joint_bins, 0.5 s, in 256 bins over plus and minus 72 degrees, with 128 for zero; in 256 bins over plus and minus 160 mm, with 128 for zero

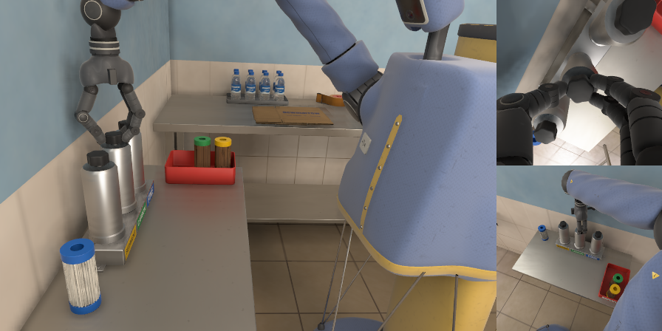R joints 141 12 -134 95 -55 47 -38, 780 -36 236, 0 0 -100, -89 -45 0, 30, tips 0 -28 176, 15 24 177, -15 25 177. Torso joints 464. Base. Camera 583 807 511, -13 -91 -39, -99 12 5

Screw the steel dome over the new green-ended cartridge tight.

118 134 144 125 107 120 216 24 128 128 128 128 128 128 128 128 128 128 128 128 128
